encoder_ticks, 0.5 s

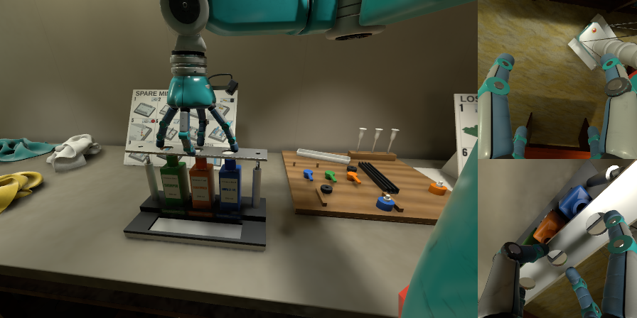R joints 76 64 -71 108 91 -85 -67, 448 -260 984, 1 0 -100, -59 81 -1, 34, tips 0 -23 122, 76 0 121, 0 25 122, -76 0 121. L joints 89 78 -44 114 -60 115 -25, 347 300 1224, 0 0 -100, 0 -100 0, 126, tips 0 73 123, 73 0 123, 0 -73 123, -73 0 123. Torso joints 476. Base. Head -46 23. Camera 141 -66 1106, 64 -66 -39, -72 -70 0
2912,2775,1235,3272,3081,1080,1288,34,0,-23,122,76,0,121,0,25,122,-76,0,121,3059,2932,1546,3341,1360,3354,1768,126,0,73,123,73,0,123,0,-73,123,-73,0,123,476,0,0,2048,1529,2311

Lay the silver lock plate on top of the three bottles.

2918,2776,1226,3268,3085,1083,1476,20,0,1,108,75,0,122,0,-11,98,-76,0,122,3060,2932,1546,3340,1361,3356,1768,126,0,73,123,73,0,123,0,-73,123,-73,0,123,475,0,0,2048,1531,2311
